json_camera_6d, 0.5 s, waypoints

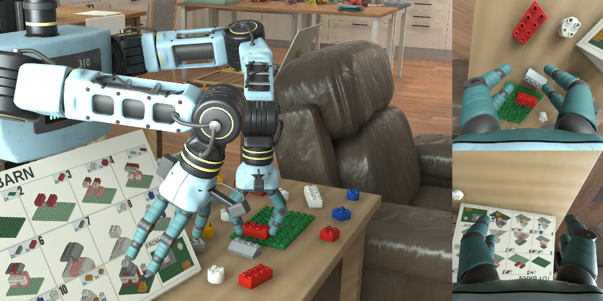R -87 133 984, -36 82 44, -43 27 -86, 112, tips 19 -66 131, 19 66 131, -19 66 131, -19 -66 131. L 60 147 1331, -1 95 31, -100 -1 2, 49, tips 19 33 131, 19 -33 131, -19 -33 131, -19 33 131. Base. Camera 626, 1 -95 -30
{"right": {"position": [-0.087, 0.133, 0.984], "rotation": [0.827, 0.500, -0.256, -0.431, 0.273, -0.860], "gripper": 0.112, "thumb": [0.019, -0.066, 0.131], "index": [0.019, 0.066, 0.131], "middle": [-0.019, 0.066, 0.131], "ring": [-0.019, -0.066, 0.131]}, "left": {"position": [0.060, 0.147, 1.331], "rotation": [-0.021, 0.313, -0.949, -1.000, -0.015, 0.017], "gripper": 0.049, "thumb": [0.019, 0.033, 0.131], "index": [0.019, -0.033, 0.131], "middle": [-0.019, -0.033, 0.131], "ring": [-0.019, 0.033, 0.131]}, "base": [0.000, 0.000, 0.000]}

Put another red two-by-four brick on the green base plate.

{"right": {"position": [-0.087, 0.133, 0.984], "rotation": [0.827, 0.501, -0.255, -0.431, 0.273, -0.860], "gripper": 0.112, "thumb": [0.019, -0.066, 0.131], "index": [0.019, 0.066, 0.131], "middle": [-0.019, 0.066, 0.131], "ring": [-0.019, -0.066, 0.131]}, "left": {"position": [0.055, 0.166, 1.260], "rotation": [-0.659, 0.222, -0.719, -0.752, -0.206, 0.626], "gripper": 0.049, "thumb": [0.019, 0.032, 0.131], "index": [0.019, -0.033, 0.131], "middle": [-0.019, -0.033, 0.132], "ring": [-0.019, 0.033, 0.131]}, "base": [0.000, 0.000, 0.000]}
